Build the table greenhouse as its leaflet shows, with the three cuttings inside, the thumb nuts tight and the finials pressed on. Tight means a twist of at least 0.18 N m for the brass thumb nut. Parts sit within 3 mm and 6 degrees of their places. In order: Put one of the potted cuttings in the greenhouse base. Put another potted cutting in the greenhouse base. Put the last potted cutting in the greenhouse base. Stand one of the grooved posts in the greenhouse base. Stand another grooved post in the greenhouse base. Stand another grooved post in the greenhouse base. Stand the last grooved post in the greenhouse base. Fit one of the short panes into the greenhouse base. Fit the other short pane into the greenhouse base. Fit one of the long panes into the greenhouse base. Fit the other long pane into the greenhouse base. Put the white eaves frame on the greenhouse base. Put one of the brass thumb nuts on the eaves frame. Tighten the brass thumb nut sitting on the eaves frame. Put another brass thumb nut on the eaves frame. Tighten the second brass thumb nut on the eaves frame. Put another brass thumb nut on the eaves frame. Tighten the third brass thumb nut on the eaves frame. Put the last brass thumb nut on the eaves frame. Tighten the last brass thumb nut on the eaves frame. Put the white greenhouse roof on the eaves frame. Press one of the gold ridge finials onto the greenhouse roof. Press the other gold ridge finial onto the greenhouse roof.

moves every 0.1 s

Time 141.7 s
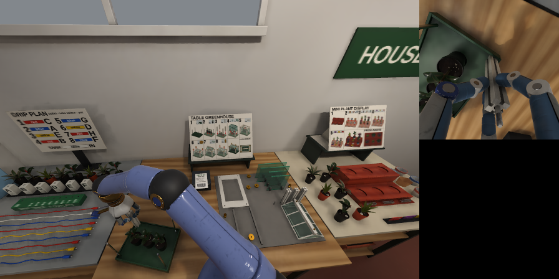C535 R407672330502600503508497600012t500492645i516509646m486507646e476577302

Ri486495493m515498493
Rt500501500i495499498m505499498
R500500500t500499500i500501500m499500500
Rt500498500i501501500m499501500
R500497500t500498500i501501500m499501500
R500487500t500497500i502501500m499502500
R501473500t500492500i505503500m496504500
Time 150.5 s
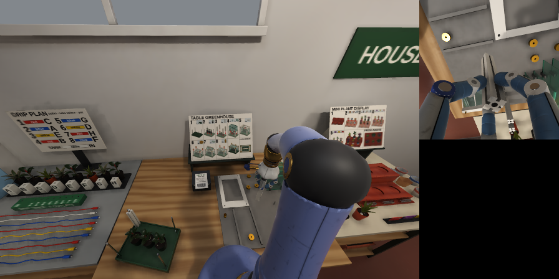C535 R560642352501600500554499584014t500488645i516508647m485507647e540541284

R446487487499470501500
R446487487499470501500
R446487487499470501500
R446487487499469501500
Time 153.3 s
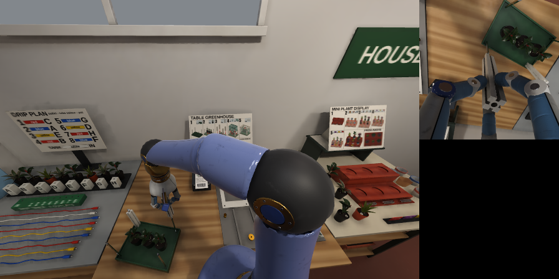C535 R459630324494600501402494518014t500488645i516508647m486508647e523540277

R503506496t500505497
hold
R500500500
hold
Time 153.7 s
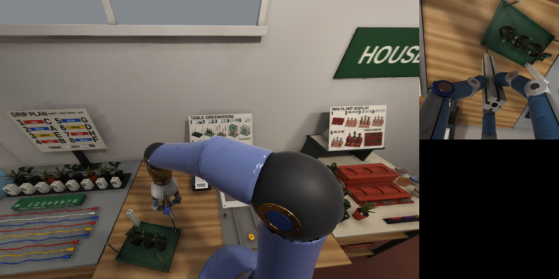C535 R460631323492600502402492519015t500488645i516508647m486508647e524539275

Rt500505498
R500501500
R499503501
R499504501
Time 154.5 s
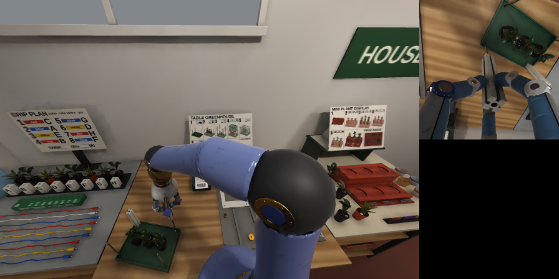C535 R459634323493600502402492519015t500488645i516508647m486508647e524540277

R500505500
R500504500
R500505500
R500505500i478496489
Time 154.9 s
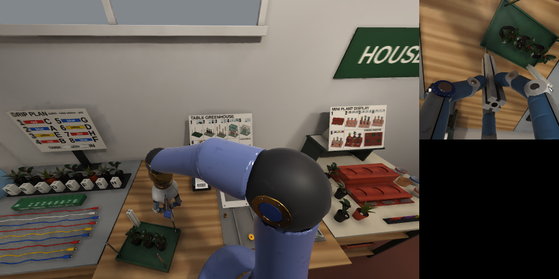C535 R459636323493600502402492519015t500488645i516508647m486508647e523540277

R500499500
hold
hold
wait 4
R501499500
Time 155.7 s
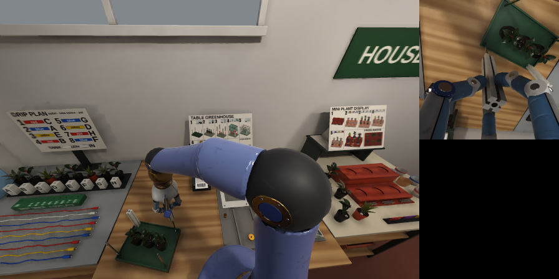C535 R459636323493600502402492519015t500488645i515508647m485508647e523540277

R501498500
hold
R501499500
R501501500
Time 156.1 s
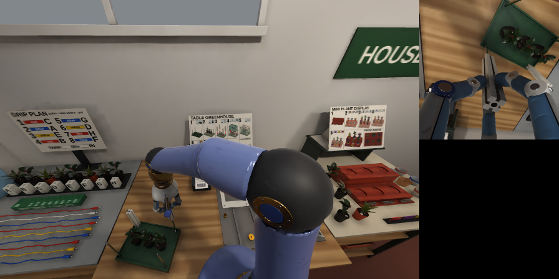C535 R460635323493600502402492518015t500488645i515508647m485508647e524540277

R500502500
R500503500
R500504500
R500499500
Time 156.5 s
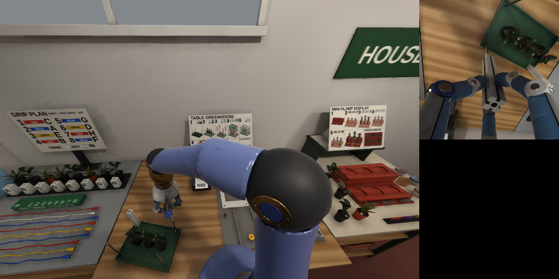C535 R460636324493600502402492519015t500488645i515509647m485508647e523540277

hold
hold
Ri478495488
hold
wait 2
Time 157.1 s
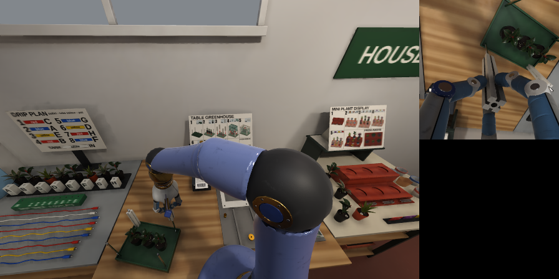C535 R460636324493600502402492519015t500488645i515508646m485508647e523540277

R500498500
hold
R501498499
R501500499
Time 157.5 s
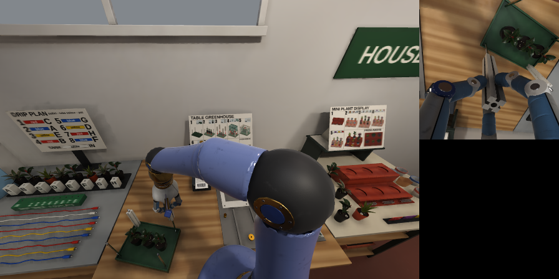C535 R460635323493600502402492519015t500488645i515508646m485508647e524540277

R500502499
R500503500
R500503500
R500499500i478495489
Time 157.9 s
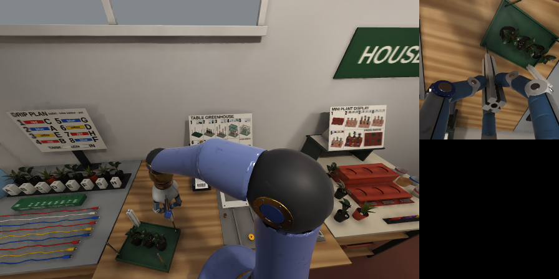C535 R460636323492600502402492519014t500488645i515508646m485508647e523540277

R500499500
hold
Rt500503499
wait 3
R501499500
R501498500
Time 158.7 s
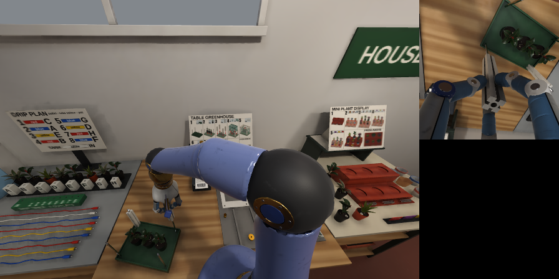C535 R460635323493600502402492519015t500488646i515508646m485508647e524540277

hold
R500500501
R500502501
R500503500
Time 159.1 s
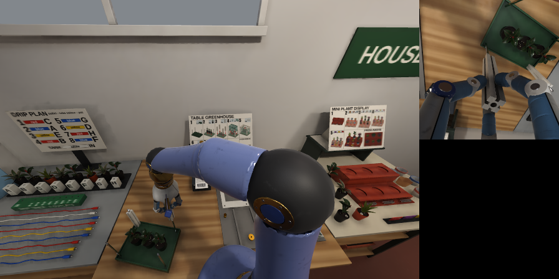C535 R460635323493600502402492519015t500488646i515508646m485508647e524540277

R500504500
R500500500
hold
hold
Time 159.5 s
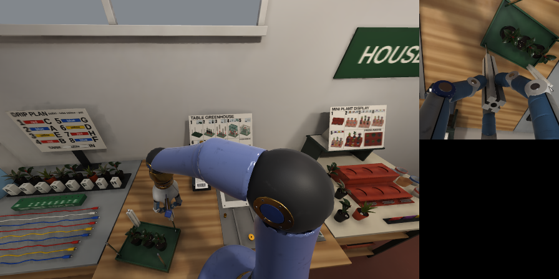C535 R460635323492600502402492519015t500488646i515508646m485508646e524540277

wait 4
R501499500
R501498500
hold
R500499501
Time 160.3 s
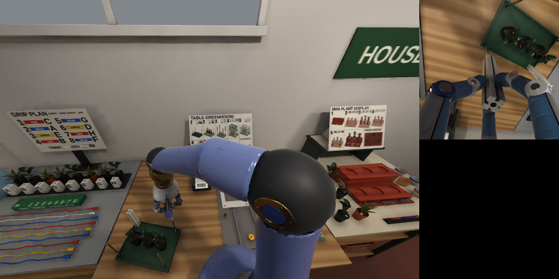C535 R460635323493600502402492519015t500488646i515508646m485508646e524540277

R500501501
R500503500
R500504500
R500500500
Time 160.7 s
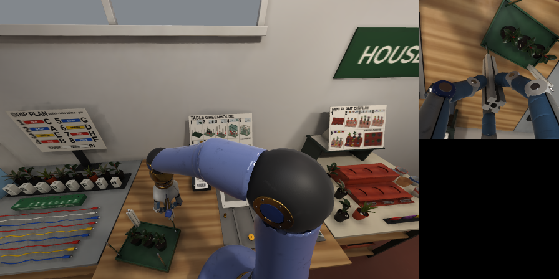C535 R460636324492600502402492519015t500488646i515508646m485508646e524540277

hold
R500500500
hold
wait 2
R501493500
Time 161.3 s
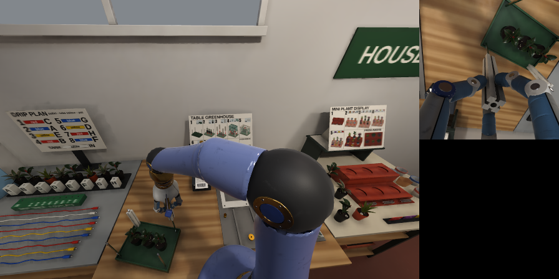C535 R460635324493600502402492519015t500488646i515508646m485508646e524540277

R501486500
R499483502
R498483504500499500500
R497484506500499499500
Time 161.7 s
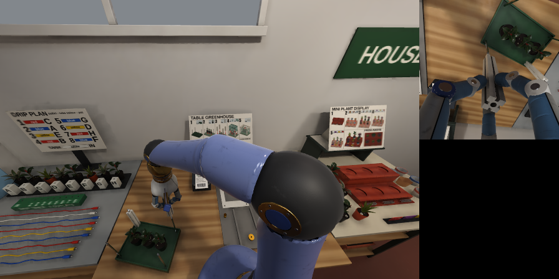C535 R460628325492600502402492518015t500488646i515508646m485508646e525539275

R497486507
R497492505
R499497502
hold
hold
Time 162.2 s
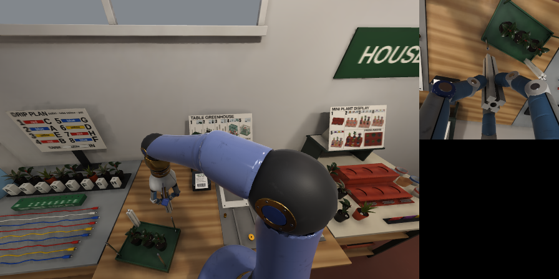C535 R459625326493600502402493518015t500488646i515508646m485508646e524540276

R501506497500499499500
R502511494
R502512493500500499500
R502511493
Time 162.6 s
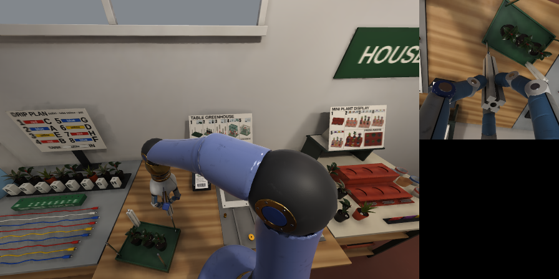C535 R459629324495600502402494517015t500488646i515508646m485508646e524540276

R501507496
R501502499t501504498
hold
hold
hold
